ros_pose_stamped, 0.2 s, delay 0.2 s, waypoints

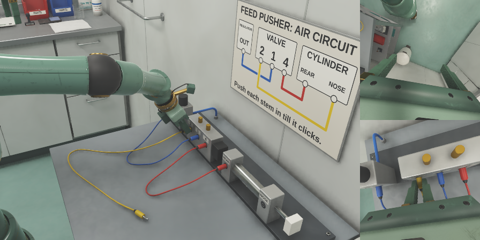R 660 -245 72, 49 -9 -87, -21 -98 -2, 12. L 350 359 365, 0 0 -100, 0 100 0, 110. Base. Camera 62 -979 680, 53 67 -52, 79 -62 0
right_pose: {position: {x: 0.6602, y: -0.2450, z: 0.0717}, orientation: {x: 0.961, y: -0.103, z: 0.255, w: 0.017}}
right_gripper: {position: 0.0123}
left_pose: {position: {x: 0.3496, y: 0.3585, z: 0.3648}, orientation: {x: 0.000, y: 1.000, z: 0.000, w: 0.001}}
left_gripper: {position: 0.1100}
base: {forward: 0.0000, left: 0.0000, turn_left: 0.000}

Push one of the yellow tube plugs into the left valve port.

right_pose: {position: {x: 0.6564, y: -0.2454, z: 0.0710}, orientation: {x: 0.960, y: -0.105, z: 0.258, w: 0.017}}
right_gripper: {position: 0.0003}
left_pose: {position: {x: 0.3510, y: 0.3583, z: 0.3646}, orientation: {x: 0.000, y: 1.000, z: 0.000, w: 0.001}}
base: {forward: 0.0004, left: 0.0005, turn_left: 0.001}
